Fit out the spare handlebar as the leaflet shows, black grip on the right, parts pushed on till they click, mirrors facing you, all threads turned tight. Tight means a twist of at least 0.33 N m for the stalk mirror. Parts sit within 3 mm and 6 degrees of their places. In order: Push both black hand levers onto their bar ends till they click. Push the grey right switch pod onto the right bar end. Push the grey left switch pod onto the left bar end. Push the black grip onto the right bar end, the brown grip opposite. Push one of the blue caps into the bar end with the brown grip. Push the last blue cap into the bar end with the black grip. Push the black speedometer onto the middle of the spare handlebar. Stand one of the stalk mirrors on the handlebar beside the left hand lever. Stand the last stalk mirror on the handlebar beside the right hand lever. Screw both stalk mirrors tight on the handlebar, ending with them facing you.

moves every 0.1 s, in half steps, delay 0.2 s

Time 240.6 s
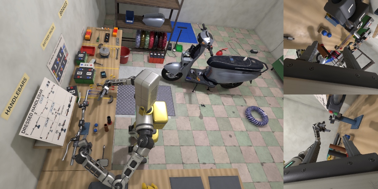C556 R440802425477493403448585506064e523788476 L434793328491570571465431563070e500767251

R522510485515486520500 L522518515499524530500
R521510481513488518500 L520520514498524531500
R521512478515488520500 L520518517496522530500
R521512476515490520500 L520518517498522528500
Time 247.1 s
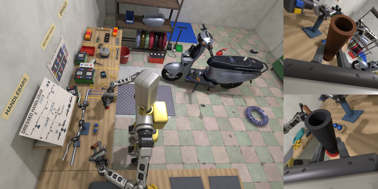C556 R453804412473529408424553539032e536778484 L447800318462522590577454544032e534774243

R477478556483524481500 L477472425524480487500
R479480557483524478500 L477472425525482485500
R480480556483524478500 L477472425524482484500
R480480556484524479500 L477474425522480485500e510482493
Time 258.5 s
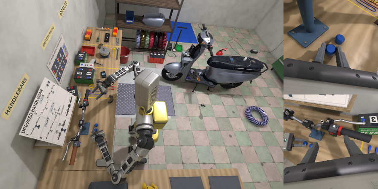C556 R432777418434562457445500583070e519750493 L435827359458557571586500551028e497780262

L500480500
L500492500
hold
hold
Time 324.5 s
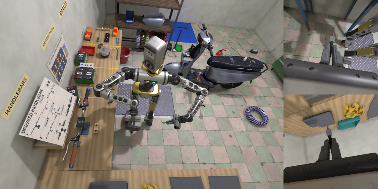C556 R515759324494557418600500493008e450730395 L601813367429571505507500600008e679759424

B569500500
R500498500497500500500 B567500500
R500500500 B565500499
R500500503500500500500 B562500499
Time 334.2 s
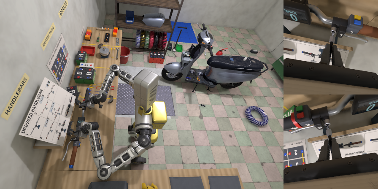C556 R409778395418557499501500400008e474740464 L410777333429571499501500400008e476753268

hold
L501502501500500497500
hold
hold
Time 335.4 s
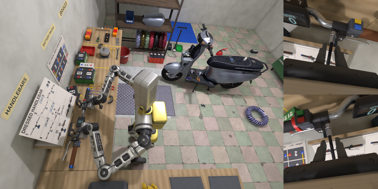C556 R409780395418557499501500400026e474741464 L411781333429571500501501400026e477754268

L501498499
R513494501 L518480498
R528484502501500499503 L540458496500498500500
R538470503500498497500 L545458476505494491500
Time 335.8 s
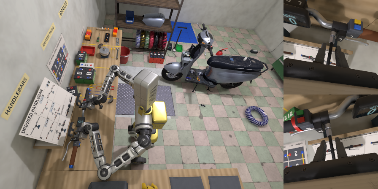C556 R410779395418557499501500400026e474741465 L412779333430571500501501400026e477754268

R541462503498498496508 L536474448512488481504
R531454511496496490500 L525488427515482476500
R519444518493492485509 L518496423518480473504
R512440522491488480500 L515498423518480473500
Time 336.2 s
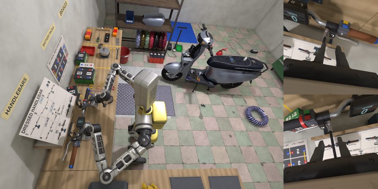C556 R418771396420560497503499400037e477736469 L420772323438579500510508401030e482750260

R509440522491488480509 L515500423518482473500
R508440521490488482500 L515500423518482473500
R509440520490488479509 L515498423518480473503
R507444518491490478500 L514496425518480473500
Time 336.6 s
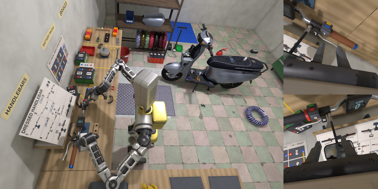C556 R421758401430570485512491401055e485730476 L424772306456590504527518405031e491748252

R503452514494492477509 L514498425518482473500
R496464507498494476500 L516496429518482473500
R492474500501496476507 L517492436516480474505
R489482495505500477500 L517486450516478474500
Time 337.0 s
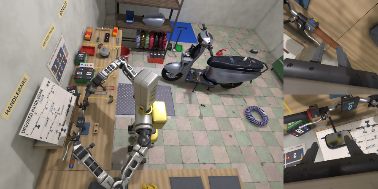C556 R421747404445580477516483403073e486726476 L427771290474596512544523413034e497747247

R486488492507502476506 L519482463517476477503
R486494489507502476500 L519476480517474480500
R484498488508504477506 L523470497517472480503
R481500488511504477500 L524462521515470481500
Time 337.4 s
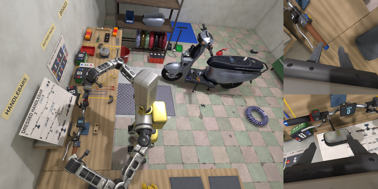C556 R419744402461590481512485402086e479721467 L432767282488597522563524427042e499745246

R483500486511504477506 L525456543512468484503e493476502
R483500486509504479500e473478444 L527448567511468488500e490472504
R483500486509504479506 L529442583511468491504
R483500486509504479500 L527444587511466491500
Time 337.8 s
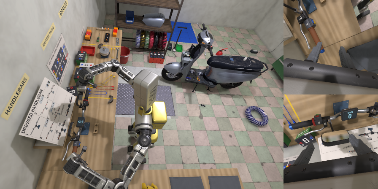C556 R415744399477597489507490401098e473717455 L437757290493595530581523446048e497741247

R481502485511504477506 L526448586508466491500e478468517
R481500485511504477500 L520456575508466491500e483462514
R483498486511504480500 L513468559507464490505
R490498490507504487500 L507478548504462490500
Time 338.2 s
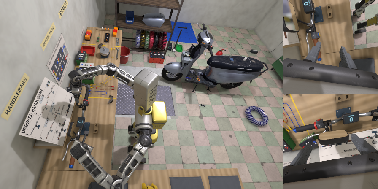C556 R411744396494600497503497400110e467714439 L443746309491594534593520470052e493735250

R496500496 L505484541504462490500
L505488538504464490500
L502490535504464490504
L499492530503464491500
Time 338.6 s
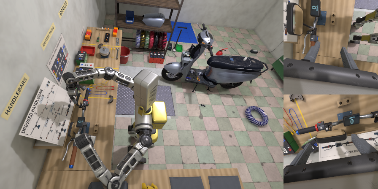C556 R410744395500600500501500400110e466714432 L444742318488593534599513498057e489731254

L501492528503464491503
L502494527503464489500
L502496524503464489500
L502498521501464490500
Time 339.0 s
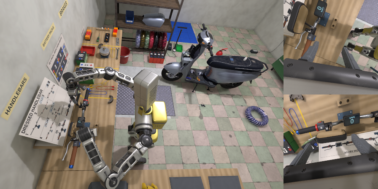C556 R410744395500600500501500400110e466714432 L444740325486594532596505526064e486728257

L502498518501464490500
L502498513501476493500
L502500504501492496500
hold
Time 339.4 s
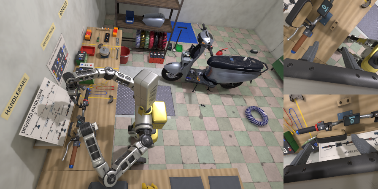C556 R409744395500600500501500400110e466714432 L445740329485594530587498548064e484726260

L499500499500500500500
L500500500500498500504
L502502504500488494500
L503502508500474489500
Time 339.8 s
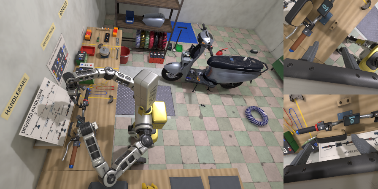C556 R409744395500600500501500400110e466714432 L445740329486594530587497549068e484726260

L504504510500468486500
L506506508500466486504
L506506506500466486500
L509508503500466483500
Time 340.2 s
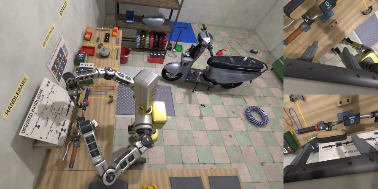C556 R409744395500600500501500400110e466714432 L446741331489596527573490567072e482725262

L508510500500466483500
L508510497500466483504
L508512497501468482500
L508512497501468482500
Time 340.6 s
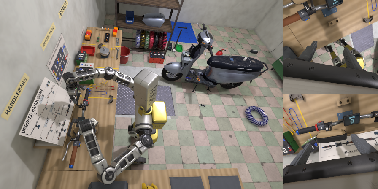C556 R409744395500600500501500400110e466714432 L447743331494597524551482584076e482724262

L507510498500466483500e501492501
L506508503500466483504
L504508507501466484500
L502508510501466484500
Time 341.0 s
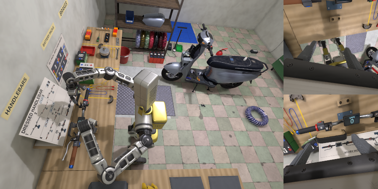C556 R409744395500600500501500400110e466714432 L449745331501597524525476594080e482723262

L499504516501466487500
L496502521500466489504
L493498527501464490500
L488496533501462493500
